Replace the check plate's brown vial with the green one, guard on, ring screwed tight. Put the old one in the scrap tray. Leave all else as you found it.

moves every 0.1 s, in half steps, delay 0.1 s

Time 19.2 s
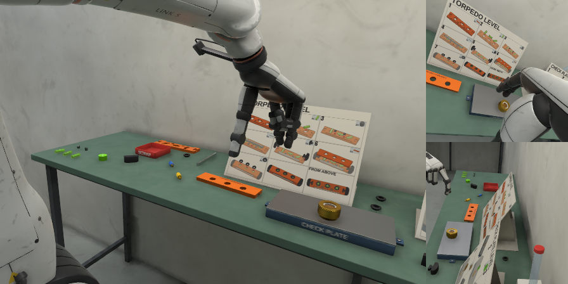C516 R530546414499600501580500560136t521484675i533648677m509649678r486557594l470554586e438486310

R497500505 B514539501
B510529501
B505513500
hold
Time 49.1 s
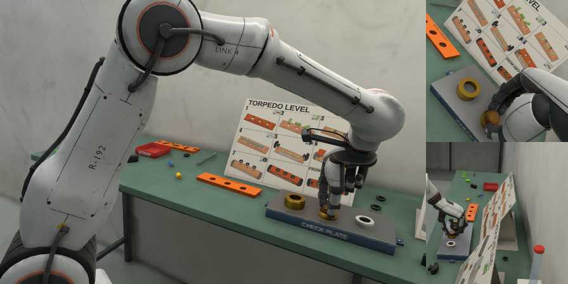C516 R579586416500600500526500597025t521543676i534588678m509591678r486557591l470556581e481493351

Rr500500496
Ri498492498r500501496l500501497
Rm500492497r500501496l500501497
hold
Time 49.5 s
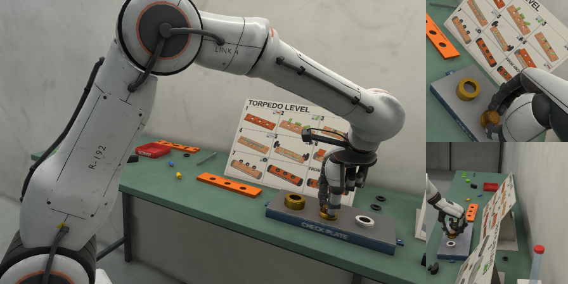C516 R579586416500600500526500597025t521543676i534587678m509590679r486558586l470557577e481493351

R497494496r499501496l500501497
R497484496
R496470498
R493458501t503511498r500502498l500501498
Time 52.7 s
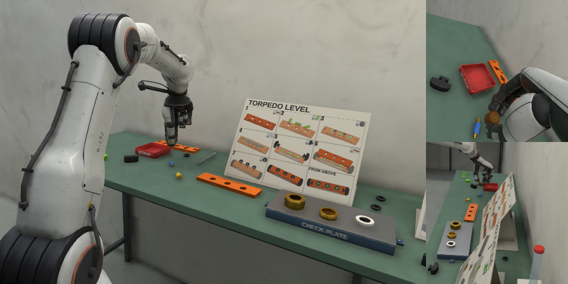C516 R465575518500600498491502600023t521543677i534587678m508588678r485561579l469560572e454497384

R439500588504494502500
R440504587504494502500
R446508578504494500500
R457512564504494500500
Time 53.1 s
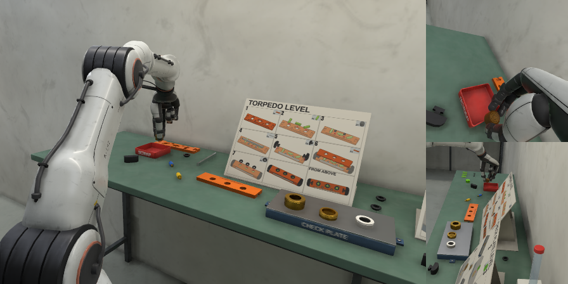C516 R451576537500600498485502599023t521543677i534587678m508588678r485561579l469560572e452509401

R469516547504496502500
R482518529
R493512514
hold
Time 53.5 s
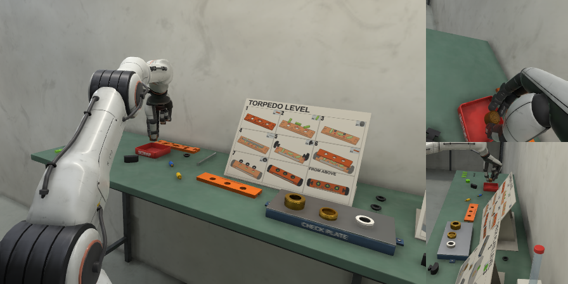C516 R444580547500600499483501598023t521543677i534587678m508588678r485561579l469560572e449521412

hold
hold
hold
hold
R502496496
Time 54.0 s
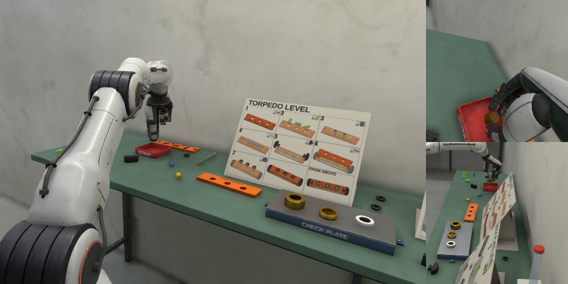C516 R444580547500600500483500599023t521543677i534587678m508588678r485561579l469560572e449521412

hold
R502498496
hold
hold
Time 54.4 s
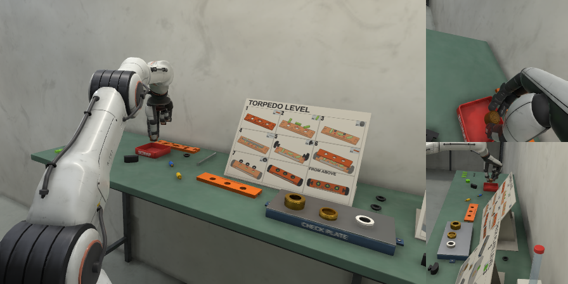C516 R445580547500600500483500599023t521543677i534587678m508588678r485561579l469560572e450521412

R498510504
R497526507
R495542506
R496544505
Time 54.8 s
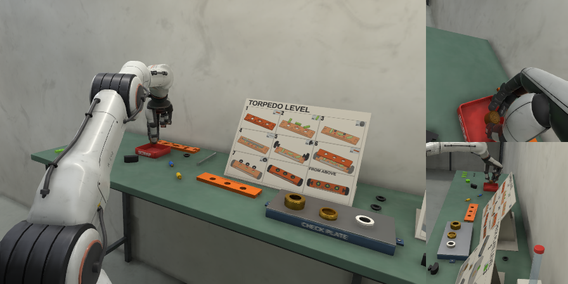C516 R444585548500600500483500599023t521543677i534587678m508588678r485561579l469560572e450523413

R497538501
R499528497
R499514497
R499508497
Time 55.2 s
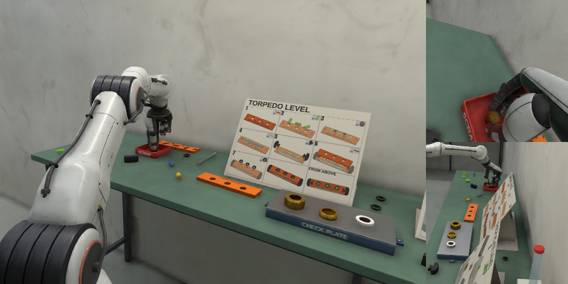C516 R444593549500600500483500599023t521543677i534587678m508588678r485561579l469560572e449524414

hold
Rt503512497i499492498m500496498
hold
hold
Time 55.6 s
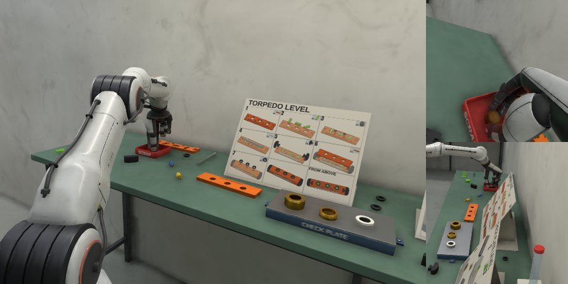C516 R444594549500600500483500599023t521543677i534587678m508588678r485561579l469560572e449524414

hold
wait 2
R499496497500498500500
hold
hold
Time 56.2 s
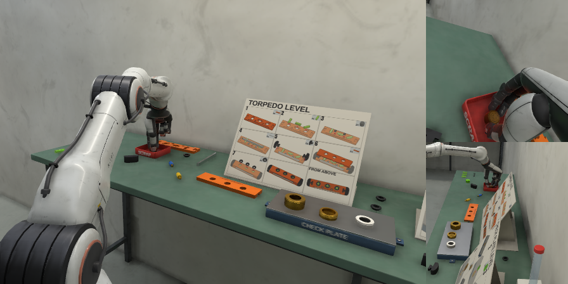C516 R444594549500600500482500598023t522543677i534587679m508588678r485561579l469560572e449524414

Rt501509498i498493498m500498499
Rt500503499i499498499m500499499
Rt500499500i500501500m500501500
R499496497t500499500i500501500m500501500
R499494497t500498500i500502500m500502500
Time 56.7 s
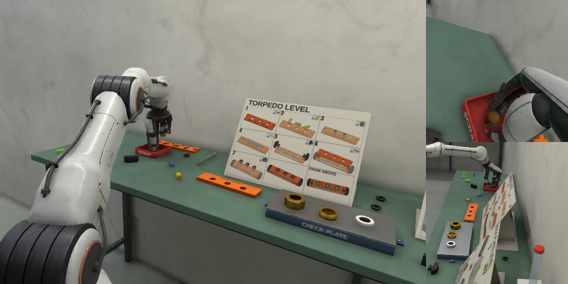C516 R444594549500600500482500598026t521541677i534589679m508589678r485561579l469560572e449524414

R499490497t500498500i500502500m500503500
R499482497t500495500i500507500m500506500r500499502l500499502
R499474497t500491500i500512500m500510500r500500505
R500464496t500493500i500509499r500499506l501497507
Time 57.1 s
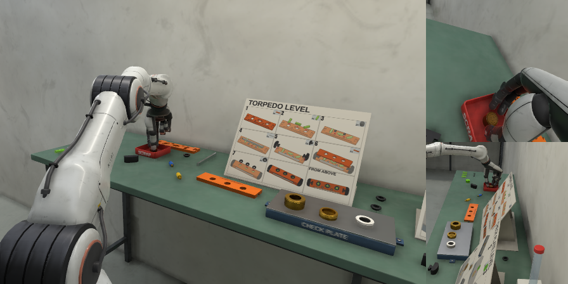C516 R444591549500600500482500598035t521537677i534594679m508594678r485561581l468559573e449524414

R496456494500502500500r501495507l502496506
R471454478500508500500r501496506l501498507
R441460461500516500500r500499506l501499506
R420472449501520498500m501501500r500501505l500501504
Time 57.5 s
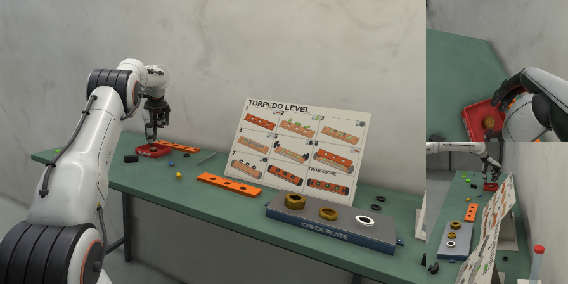C516 R440583546499600500487500599047t521532677i534601678m508600678r486557589l469555581e448521411

R416486443501520498500r500500503l501500502
R414494442498520499500
R413496441498520499500
R412500443498518499500
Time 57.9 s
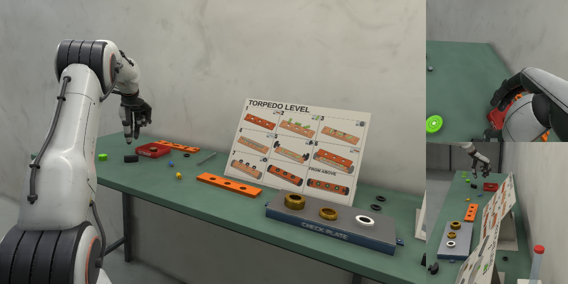C516 R421580534499600500503500600048t521532677i534601678m509601678r486557593l470555584e439507399

R417502446498518499500
R428506451498516499500
R439510460498514499500
R459518474498510499500
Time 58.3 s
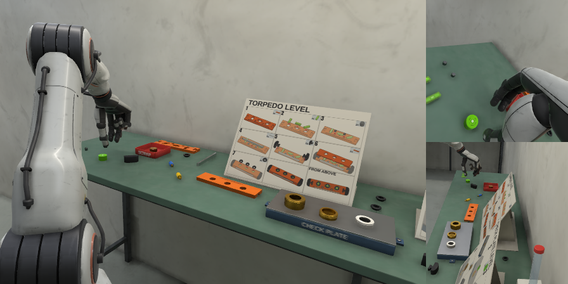C516 R405581523499600501516499599048t521532677i534601678m509601678r486557593l470555584e432501390

R480522486
R494516493
hold
hold
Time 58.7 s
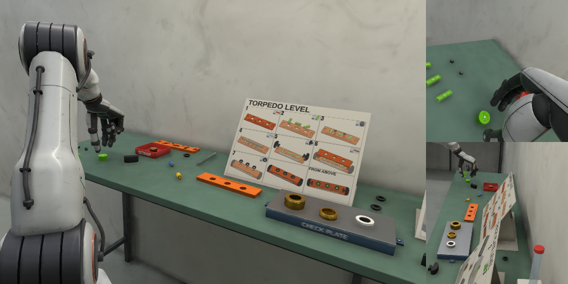C516 R400585521500600500519500598048t521532677i534601678m509601678r486557593l470555584e430501389

R501498498500502500500
hold
R501498498500500500500
R501498498
R500500500t500503500i500498500m500498500
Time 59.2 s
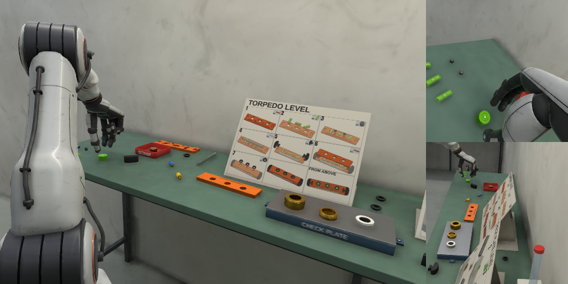C516 R400585521500600500520500598048t521532677i534601678m509601678r486557593l470555584e430501389

R495514506t500506500i500496500m500495500
R492528512
R493536510t500505500i500496500m500495500
R497532505t500504500i500496500m500495500
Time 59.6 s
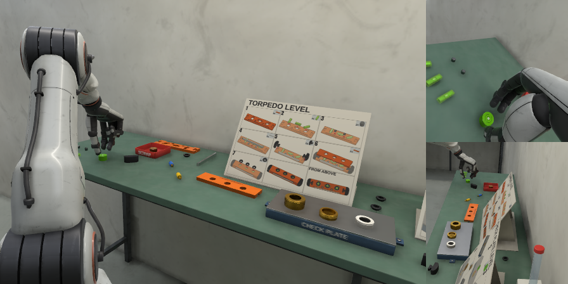C516 R399590522500600499520500598038t521537677i534597678m509597678r486557593l470555584e429503392

R500526500t500504500
R501518498t500504500i500496500m500495500
R501508498t500504500i500496500m500495500
Rt500504500i500496500m500495500
